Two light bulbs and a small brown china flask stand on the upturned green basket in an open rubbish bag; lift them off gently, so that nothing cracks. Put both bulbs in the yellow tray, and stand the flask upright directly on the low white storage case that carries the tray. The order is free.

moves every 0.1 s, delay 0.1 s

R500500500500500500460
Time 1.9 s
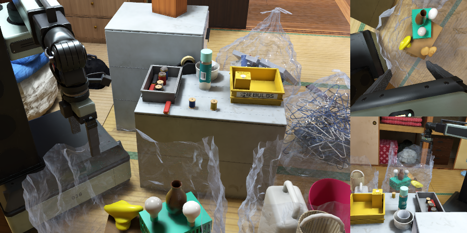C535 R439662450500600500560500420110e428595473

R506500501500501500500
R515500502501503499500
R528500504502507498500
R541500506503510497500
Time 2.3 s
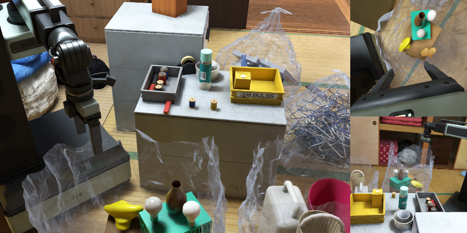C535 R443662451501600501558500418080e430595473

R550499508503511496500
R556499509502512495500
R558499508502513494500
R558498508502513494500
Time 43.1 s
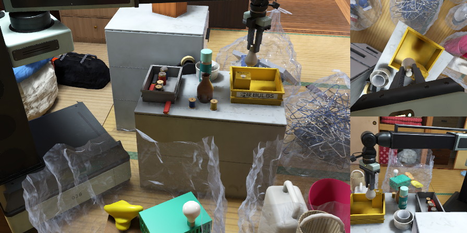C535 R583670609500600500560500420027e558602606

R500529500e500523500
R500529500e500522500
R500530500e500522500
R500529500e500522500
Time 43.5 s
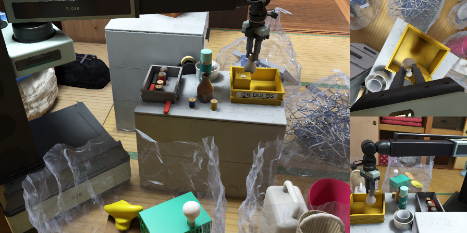C535 R583680609500600500560500420027e558612606

R500529500e500522501
R500529500e500522501
R500529500e500523500
R500527500e500522500
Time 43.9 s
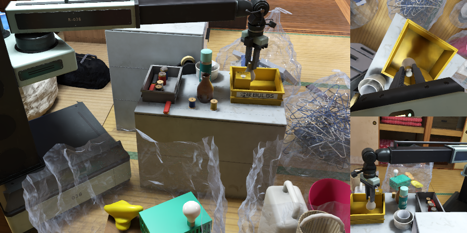C535 R583690609500600500560500420027e558622607

R500522499e500522500
R500514499e500514500
R500504500
hold
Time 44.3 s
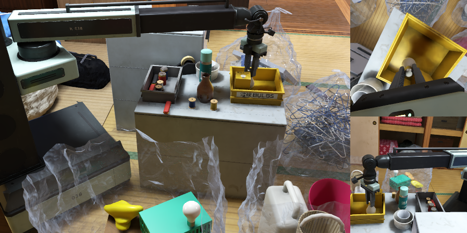C535 R583698609500600500560500420027e558630606

hold
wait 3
R500501500
R500502500
R500503500
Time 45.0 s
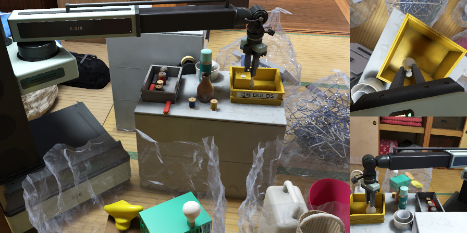C535 R583697609500600500560500420027e558630606

R500503500
R500500500
hold
hold
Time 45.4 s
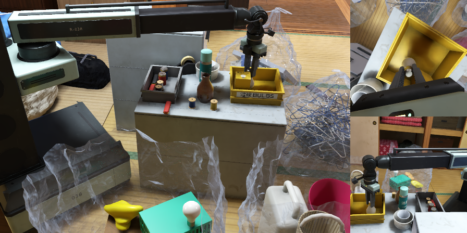C535 R583698609500600500560500420027e558631606

hold
hold
hold
R500500500
R500501500
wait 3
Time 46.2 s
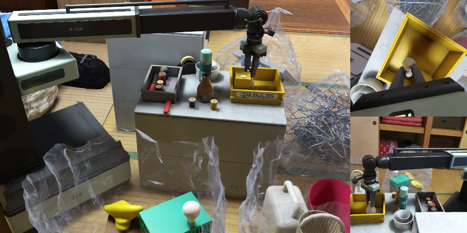C535 R583698609500600500560500420027e558631606

hold
hold
hold
hold
R500500500500500500528
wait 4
R500500500
hold
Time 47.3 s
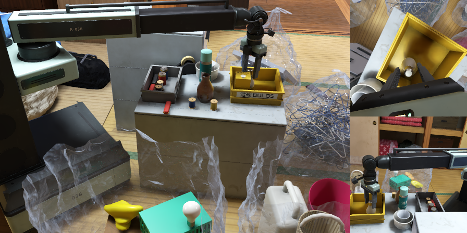C535 R583698609500600500560500420055e558631606

hold
hold
R500498500
R500492500e500493500
R500484500e500485500
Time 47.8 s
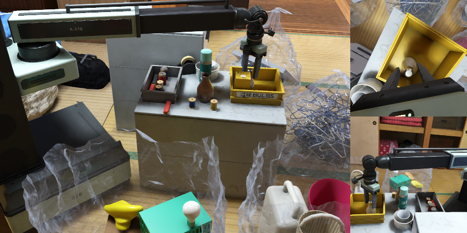C535 R583698609500600500560500420055e558631606

R500477500e500479500
R500472500e500477500
R500471500e500477500
R500470500e500477500
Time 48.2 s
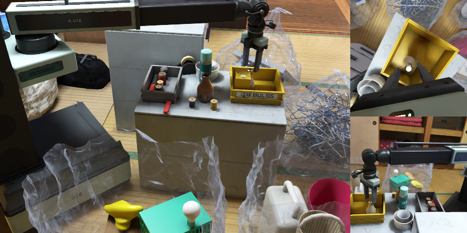C535 R583689609500600500560500420055e558623606

R500471500e500478500
R500471500e500478500
R500471500e500478500
R500473500e500478500
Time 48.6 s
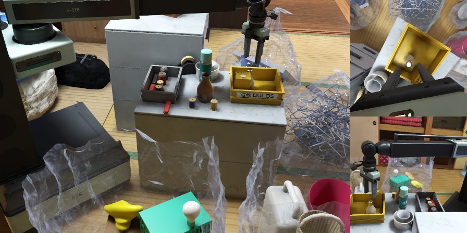C535 R583679609500600500560500420055e558613606

R500479500e500479500
hold
hold
R500501500
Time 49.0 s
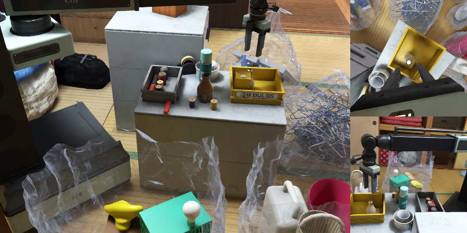C535 R583672609500600500560500420055e558605606

hold
hold
R493499493500501500525
R485499486500502500500
R476499477501503499500
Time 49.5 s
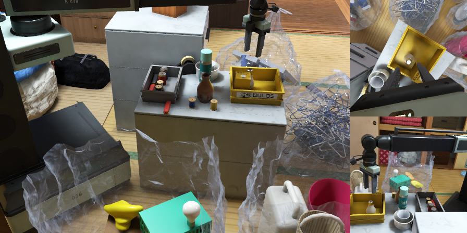C535 R582672608500600500559500420055e557605606

R469500471501505499500
R463500464501506499500
R461500461501506499500
R461500460500505499500
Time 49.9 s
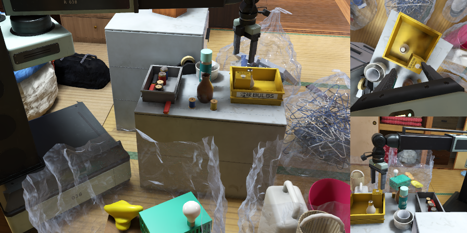C535 R570672596502600502554500416080e543605594

R462500460500505499500
R462500459501506499500
R462500458501506499500
R463500458500506499500
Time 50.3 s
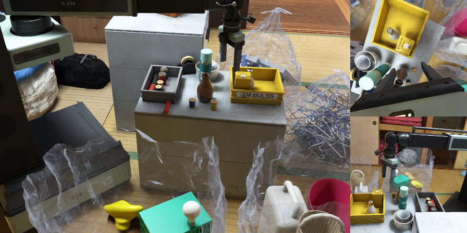C535 R553672579505600503547500412080e525605578

R464500457500506499500
R465500456500506499500
R465500456500506499500
R466500456500506499500
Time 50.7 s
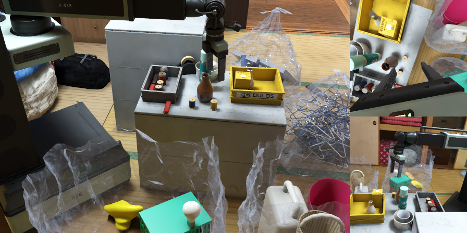C535 R538672561508600503539500408080e508605562

R467500454500506499500
R469500453500506499500
R470500453500506499500
R471500453500505499500
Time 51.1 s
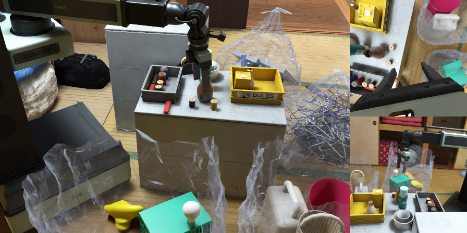C535 R524672541510599503530500405080e493605546

R472500451500506499500
R474500450500506499500
R476500449500506499500
R478500448499506499500
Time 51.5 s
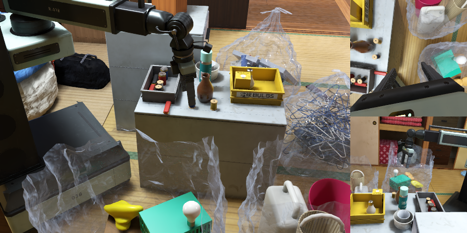C535 R512671521512599504522501403080e481605529

R480500447499506499500
R483500447500506499500
R486500446500506499500
R489500445499506498500
